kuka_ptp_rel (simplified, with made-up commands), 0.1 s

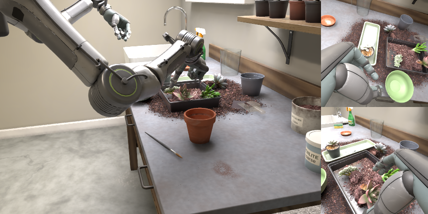R joints 15 37 92 61 -59 15, 669 -380 141, 9 54 -84, 100 -4 8, 104, tips 17 -5 148, 28 117 150, 8 117 149, -12 48 79, -26 47 71. L joints 52 8 68 47 -95 25, 746 39 267, -45 -54 -71, -89 30 34, 5, tips 18 -39 148, 19 -72 149, 7 -52 89, -12 -48 78, -26 -47 71. Torso joints 901. Camera -209 -1045 451, 70 62 -36, 66 -75 -4

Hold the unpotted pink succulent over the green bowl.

R: PTP_REL {A1 -0.09, A2 0.51, A3 -1.41, A4 0.96, A5 1.07, A6 1.61}
L: PTP_REL {A1 1.29, A2 -0.77, A3 -4.35, A4 2.75, A5 1.71, A6 -1.11}
L: GRIP(5.4)
